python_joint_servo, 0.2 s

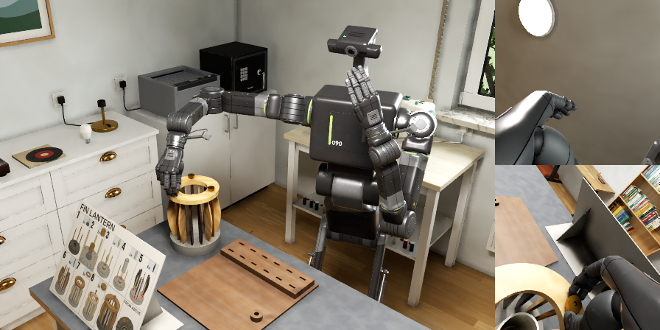R joints 112 93 -109 102 88 -56 2, 419 -495 1078, 0 0 -100, 99 13 1, 22, tips 15 29 124, 24 66 125, 6 66 125, -10 40 65, -22 39 60. L joints 29 -2 -18 136 -60 25 -168, 220 38 1453, -58 -62 53, -64 -4 -76, 96, tips 15 12 123, 21 -106 124, 4 -106 125, -13 -107 122, -28 -104 102. Torso joints 381. Base. Camera 1668 295 1885, -83 -35 -44, -39 92 0
right.servo_j([1.959, 1.621, -1.904, 1.781, 1.544, -0.976, 0.034])
right.gripper.move(0.022)
right.move_thumb(0.015, 0.029, 0.124)
right.move_index(0.024, 0.066, 0.125)
right.move_middle(0.006, 0.066, 0.125)
right.move_ring(-0.010, 0.040, 0.065)
right.move_little(-0.022, 0.039, 0.060)
left.servo_j([0.497, -0.030, -0.307, 2.370, -1.048, 0.433, -2.927])
left.gripper.move(0.096)
left.move_thumb(0.015, 0.012, 0.123)
left.move_index(0.021, -0.106, 0.124)
left.move_middle(0.004, -0.106, 0.125)
left.move_ring(-0.013, -0.107, 0.122)
left.move_little(-0.028, -0.104, 0.102)
torso.move(0.381)
base.move(0.000, 0.000, 0.000)

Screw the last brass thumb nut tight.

right.gripper.move(0.019)
right.move_thumb(0.015, 0.027, 0.125)
right.move_index(0.024, 0.062, 0.125)
right.move_middle(0.006, 0.061, 0.125)
right.move_ring(-0.010, 0.040, 0.067)
right.move_little(-0.020, 0.039, 0.060)
